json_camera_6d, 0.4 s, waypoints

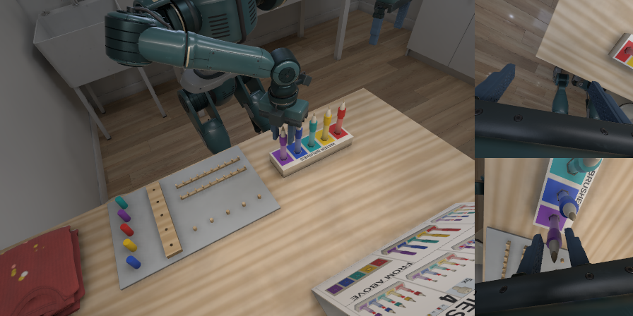R 123 -56 714, 13 65 75, 84 33 -43, 33. L 425 -361 757, 14 64 75, -77 55 -32, 110. Base. Camera 640, -14 -64 -75
{"right": {"position": [0.123, -0.056, 0.714], "rotation": [0.526, -0.687, 0.501, 0.840, 0.327, -0.433], "gripper": 0.033}, "left": {"position": [0.425, -0.361, 0.757], "rotation": [0.618, 0.536, -0.575, -0.773, 0.545, -0.323], "gripper": 0.110}, "base": [0.000, 0.000, 0.000]}

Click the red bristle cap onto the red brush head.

{"right": {"position": [0.120, -0.072, 0.694], "rotation": [0.384, -0.731, 0.565, 0.914, 0.212, -0.347], "gripper": 0.033}, "left": {"position": [0.425, -0.361, 0.758], "rotation": [0.618, 0.536, -0.575, -0.774, 0.545, -0.323], "gripper": 0.110}, "base": [0.001, 0.000, 0.000]}
